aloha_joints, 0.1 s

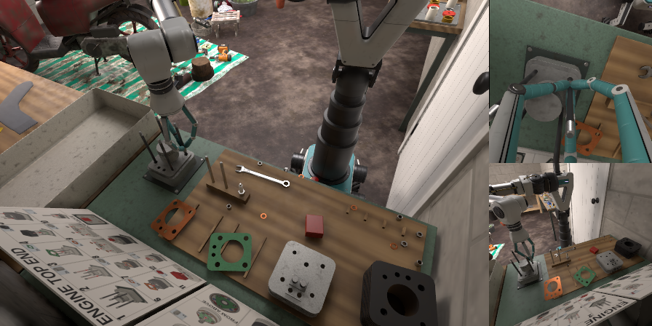R joints 61 90 -64 128 85 -85 -25, 410 -445 90, 0 0 -100, 43 90 0, 2, tips 0 -7 199, 6 3 199, -8 5 198. Torso joints 317. Base. Camera 846 -63 662, -57 -25 -78, -32 94 -7
[1.062, 1.564, -1.124, 2.242, 1.489, -1.478, -0.444, 0.01, 0.000, -0.007, 0.199, 0.006, 0.003, 0.199, -0.008, 0.005, 0.198, 0.317, 0.000, 0.000, 0.000]

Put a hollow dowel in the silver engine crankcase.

[1.035, 1.554, -1.147, 2.230, 1.457, -1.442, -0.444, 0.00, 0.000, 0.004, 0.195, -0.006, -0.005, 0.193, 0.002, -0.001, 0.194, 0.317, 0.000, 0.000, 0.000]
